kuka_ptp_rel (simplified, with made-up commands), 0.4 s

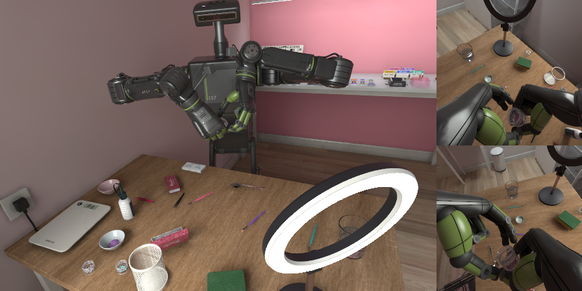R joints 96 23 -83 81 117 -78 35, 439 19 285, -67 17 -72, 65 61 -46, 2, tips 18 29 123, 18 47 123, 6 46 61, -10 44 56, -22 42 50. L joints 98 37 -73 119 -99 89 -39, 442 36 323, 7 -70 -72, -66 -57 49, 46, tips 15 -18 124, 24 -81 125, 6 -77 125, -10 -41 59, -22 -41 53. Torso joints 374. Base. Camera 1202 111 621, -89 -12 -45, -10 99 -8

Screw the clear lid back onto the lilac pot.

R: GRIP(0.0)
R: SET_thumb({thumb_x -1.0, thumb_y -7.7, thumb_z 5.0})
R: SET_index({index_x -1.5, index_y 7.4, index_z 6.1})
L: PTP_REL {A1 -0.07, A2 -0.41, A3 -0.07, A4 -0.74, A5 -0.34, A6 -0.43, A7 -0.24}
L: GRIP(43.0)
L: SET_thumb({thumb_x 0.0, thumb_y -1.2, thumb_z 0.5})
L: SET_index({index_x 0.0, index_y 10.6, index_z 0.3})
L: SET_middle({middle_x 0.1, middle_y 2.5, middle_z 0.7})
L: SET_ring({ring_x 0.1, ring_y 0.3, ring_z 3.2})
L: SET_little({little_x -0.3, little_y 0.1, little_z 2.1})
